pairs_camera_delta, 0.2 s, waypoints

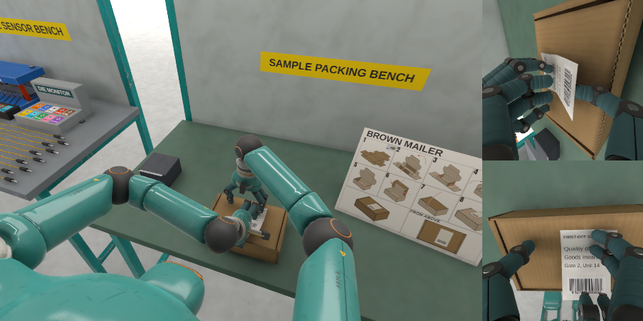R 12 140 842, -4 74 67, 95 24 -21, 76, tips 0 -47 146, 12 46 147, -12 46 147. L 26 182 776, 29 11 95, -27 96 -3, 23, tips 0 21 129, 12 -19 131, -12 -19 131. Base. Camera 752, -1 -76 -65

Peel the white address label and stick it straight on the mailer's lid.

R: position x=+0 y=+9 z=+7 rotation rx=-0.3 ry=-1.5 rz=+1.3 grip=-1 thumb thumb_x=+0 thumb_y=+0 thumb_z=+0 index index_x=+0 index_y=-1 index_z=+2 middle middle_x=+0 middle_y=-1 middle_z=+1 | L: position x=+0 y=+0 z=-1 rotation rx=-0.1 ry=+0.0 rz=+0.0 grip=-1 thumb thumb_x=+0 thumb_y=-1 thumb_z=+0 index index_x=+0 index_y=+0 index_z=+0 middle middle_x=+0 middle_y=+1 middle_z=+0 | base forward=+0 left=+0 turn_left=+0.0
